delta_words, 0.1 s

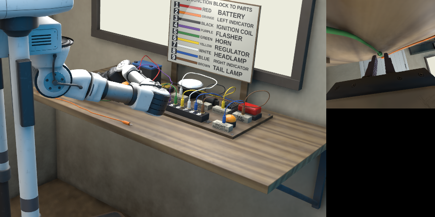R -295 706 1960, -82 55 18, -21 0 -98, 20. Base. Camera 727, 2 36 93, 100 -5 0

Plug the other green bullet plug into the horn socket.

R down 5 tipaway 0 B500500500
